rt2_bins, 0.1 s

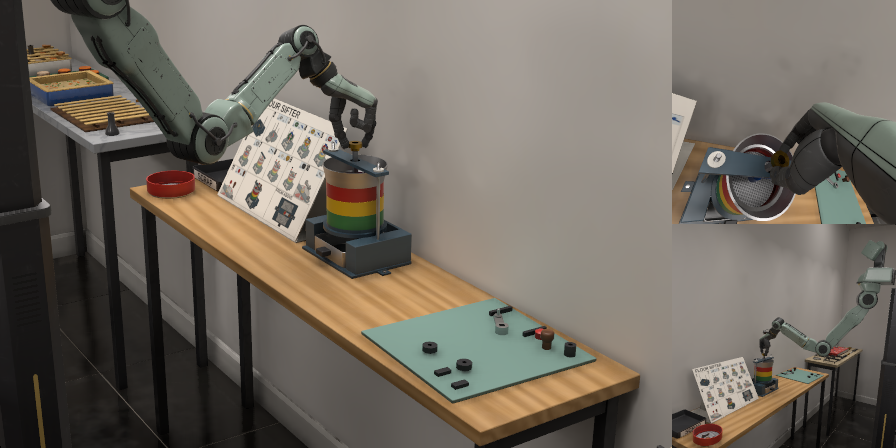R 727 148 283, 2 -2 -100, 91 -41 2, 14, tips 20 33 148, 20 78 150, 9 54 76, -14 51 68. Base. Camera -581 -1855 966, 50 79 -35, 85 -53 0

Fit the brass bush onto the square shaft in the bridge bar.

0 128 128 127 128 128 128 255 128 128 128 128 128 128 128 128 128 128 128 128 128 128 128
